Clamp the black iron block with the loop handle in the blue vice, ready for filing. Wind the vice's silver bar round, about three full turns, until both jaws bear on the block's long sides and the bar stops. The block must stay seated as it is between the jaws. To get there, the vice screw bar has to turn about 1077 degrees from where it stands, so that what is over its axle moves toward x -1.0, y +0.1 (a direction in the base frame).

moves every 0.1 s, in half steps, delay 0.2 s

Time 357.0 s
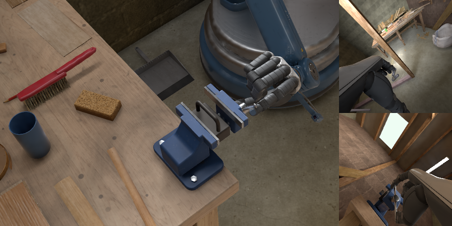C554 R513722404421492440524405481039t488526670i543611679m509562604r486558592l470556583e517680523 L624681503500600501436500577136t521516675i530352677m506351678r482350673l460353646e615683617

hold
R484486504474500483500
hold
R484486504472500485500
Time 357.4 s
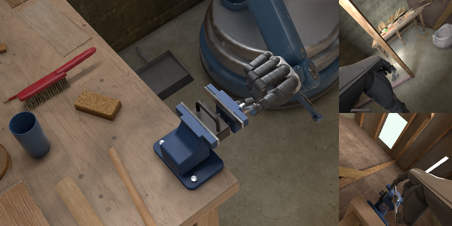C554 R514722404421492439523404482039t488526670i543611679m509562604r486558592l470556583e517680522 L624681503500600501436500577136t521516675i530352677m506351678r482350673l460353646e615683617

hold
R486486503472500483500
hold
hold
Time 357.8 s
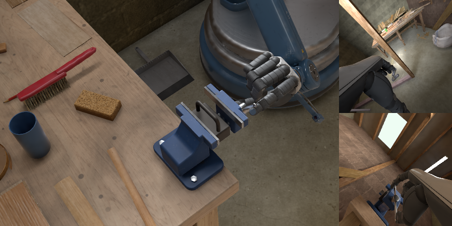C554 R514722404421492440523404483039t488527670i544611679m509562604r486558592l470556583e518680522 L624681503500600501436500577136t521516675i530352677m506351678r482350673l460353646e615683617

hold
hold
R484486504472500483500
hold
hold
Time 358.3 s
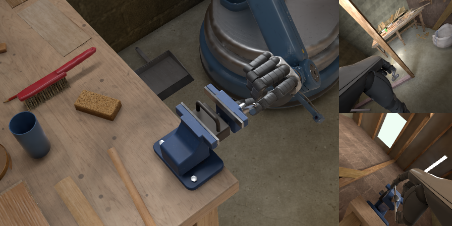C554 R513722404421492440522404483039t488527670i544612679m509562604r486558592l470556583e518680522 L624681503500600501436500577136t521516675i530352677m506351678r482350673l460353646e615683617

hold
hold
hold
R486486503472500483500
hold
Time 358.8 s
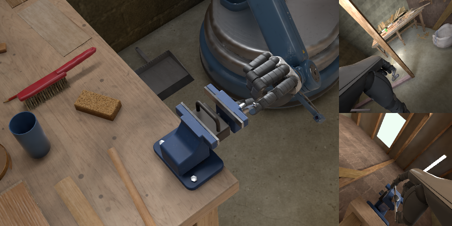C554 R513722404421492440521404484039t488527670i544612679m509562604r486558592l470556583e518679521 L624681503500600501436500577136t521516675i530352677m506351678r482350673l460353646e615683617

hold
hold
hold
R484486504472500485500
hold
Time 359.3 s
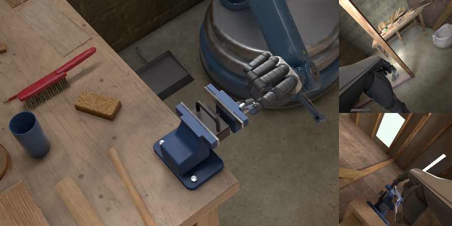C554 R514722404421492439521403485038t488527670i544612679m509562604r486558592l470556583e519679521 L624681503500600501436500577136t521516675i530352677m506351678r482350673l460353646e615683617

hold
R484484504474502485500
hold
R484486504472500485500
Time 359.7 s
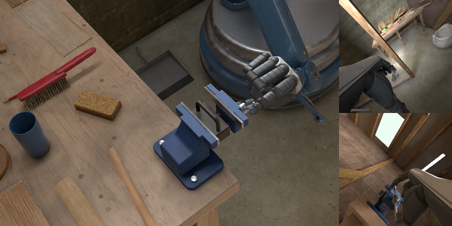C554 R514722404421492439520403486038t488527670i544612679m509562604r486558592l470556583e519679520 L624681503500600501436500577136t521516675i530352677m506351678r482350673l460353646e615683617

hold
hold
R484486504474502485500
hold
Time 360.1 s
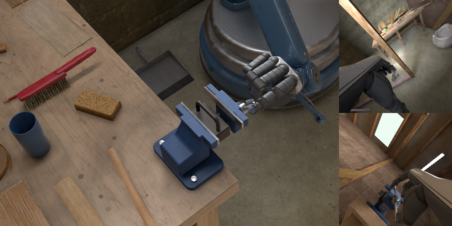C554 R514722404421492439519403487038t488527670i544612679m509562604r486558592l470556583e520679520 L624681503500600501436500577136t521516675i530352677m506351678r482350673l460353646e615683617

R484486504474500485500
hold
R484484504472500485500
hold
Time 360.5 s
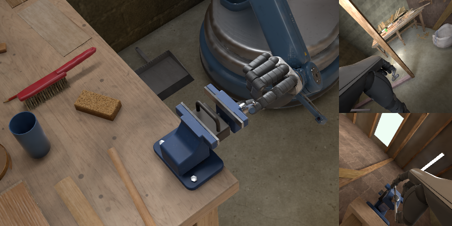C554 R514722404421492440519403488038t488527670i544612679m509562604r486558592l470556583e520679519 L624681503500600501436500577136t521516675i530352677m506351678r482350673l460353646e615683617

R484486504474502485500
R484486504474502485500
hold
R484484504474500485500
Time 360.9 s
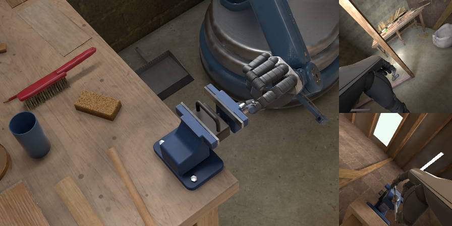C554 R513722404421492440518402488038t488527670i544612679m509562604r486558592l470556583e521679519 L624681503500600501436500577136t521516675i530352677m506351678r482350673l460353646e615683617

hold
hold
R484486504485502494500
R486486503498502502500e500500500
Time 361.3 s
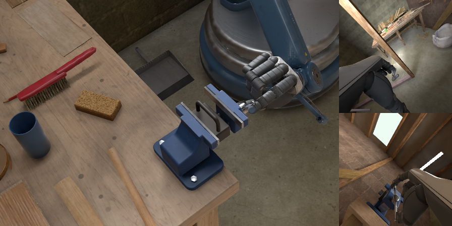C554 R513722404421493440518402489038t488527670i544612679m509562604r486558592l470556583e521679519 L624681503500600501436500577136t521516675i530352677m506351678r482350673l460353646e615683617

R486488503505500506500
R485488506505498508500
R485490506505496510500
R487490505507496509500
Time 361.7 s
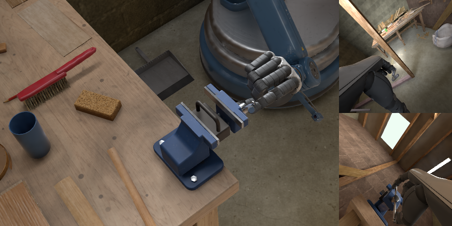C554 R514722404420493440526406476044t494523672i535614679m509562604r486558592l470556583e516681525 L624681503500600501436499577136t521516675i530352677m506351678r482350673l460353646e615683617

R488492505507496511500
R488492505509496513500 L500498502
R490494505514496515500
R492494505516496516500
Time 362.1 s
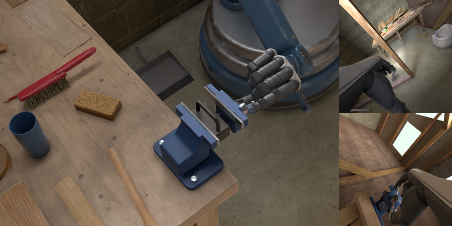C554 R513722404421494439535415462049t505518674i529616679m509562604r486558592l470556583e506681533 L624681503500600501436500577136t521516675i530352677m506351678r482350673l460353646e615683617

R494496505518498516500
R498496504522498518500t504497501e473498527
R500496504524498520500
R503496506524498520500m500500502r500499501l500499502
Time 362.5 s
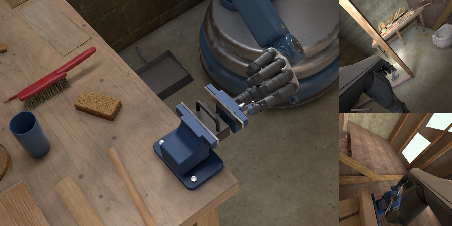C554 R512722405422494437548429448055t520514676i522620678m509562604r486558592l470556583e497681539 L624681503500600501436500577136t521516675i530352677m506351678r482350673l460353646e615683617

R511496513518498514500t500499500i500501500
R522496520511498509500m500500501 L498498502
R531498525511498507500
R531498525515500510500
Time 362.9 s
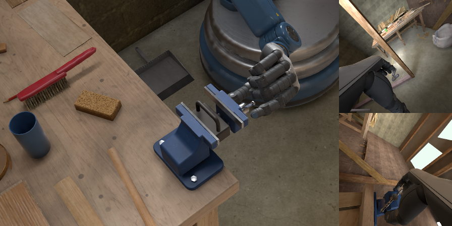C554 R513722406423495436556446437058t521512677i522620678m509562605r486557593l470555585e492680546 L624681503500600501436500577136t521516675i530352677m506351678r482350673l460353646e615683617

R520496520520500516500 L500498504
R509494509526500519500
R500496504530500521500
R500496502530500521500 L500498502
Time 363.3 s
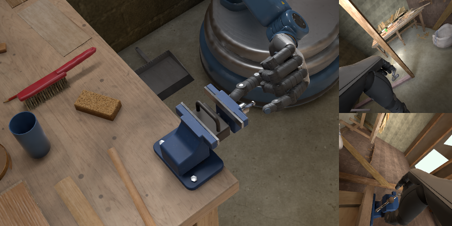C554 R519722410424496436560458432058t521512677i522621678m509562605r486557594l470555585e492681552 L624681503500600501436500577136t521516675i530352677m506351678r482350673l460353646e615683617

R500496504530500521500e490498521
R500496504530500521500e483496512
R500494502530498521500
R500494502530500521500e521506526
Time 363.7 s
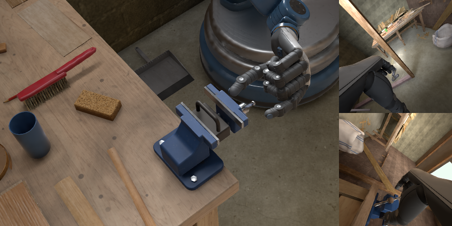C554 R519722410423498436564484425058t521512677i522621678m509562605r486557594l470555585e491681558 L624681503500600501436500577136t521516675i530352677m506351678r482350673l460353646e615683617

R500496504530500521500
R502496504530500521500
R500496502528500521500
R498496500528500521500
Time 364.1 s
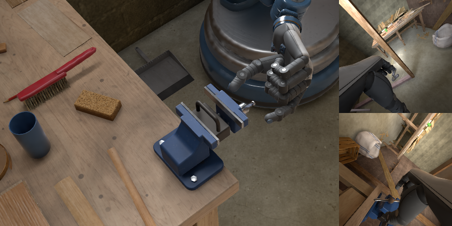C554 R519722410424500436564512424058t521512677i522621678m509562605r486557594l470555585e493681562 L624681503500600501436500577136t521516675i530352677m506351678r482350673l460353646e615683617

R500496502530500521500
R500494502530502521500
R502494502530502521500
R502496502530502521500
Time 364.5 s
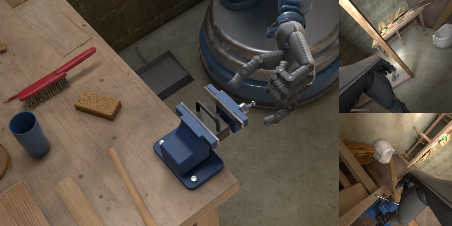C554 R519722410423502436560538430058t521512677i522621678m509562605r486557594l470555585e495682563 L624681503500600500436500577136t521516675i530352677m506351678r482350673l460353646e615683617

R502498502530502521500
R500496502530502521500
R500496500530502521500
R500496500530502521500
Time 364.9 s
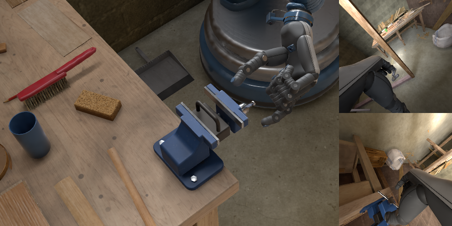C554 R519722410423503437551561440058t521512677i522621678m509562605r486557594l470555585e496682557 L624681503500600500436500577136t521516675i530352677m506351678r482350673l460353646e615683617

R500496502530502521500
R500496502530502521500
R500496500530502521500
R500496500530504521500
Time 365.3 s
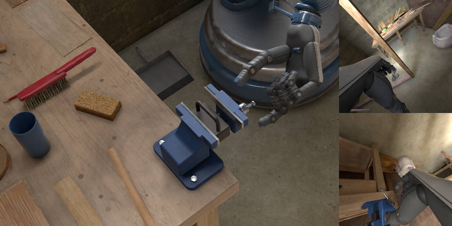C554 R519722410422504438539581456058t521512677i522621678m509562605r486557594l470555585e498683550 L624681503500600500436500577136t521516675i530352677m506351678r482350673l460353646e615683617

R500496502530504521500
R500496502530502521500
R500496502530502521500
R500496500529502523500
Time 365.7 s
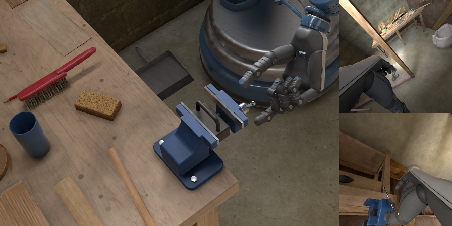C554 R519722410421505439525594475058t521512677i522621678m509562605r486557593l470555585e502682542 L624681503500600500436500577136t521516675i530352677m506351678r482350673l460353646e615683617

R500496500529504523500
R500496500529504523500e538496458
R502496502530502521500
R500498504530502521500
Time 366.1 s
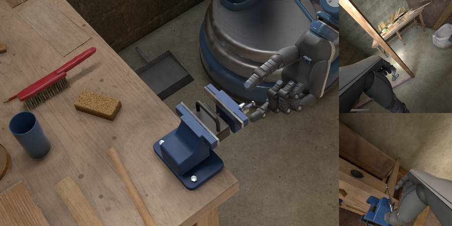C554 R519722410420505440508600497058t521512677i522621678m509562605r486557594l470555585e507682533 L624681503500600500436500577136t521516675i530352677m506351678r482350673l460353646e615683617

R500496502528502521500
R500498500529502523500
R500498500529502523500
R500496500529502523500
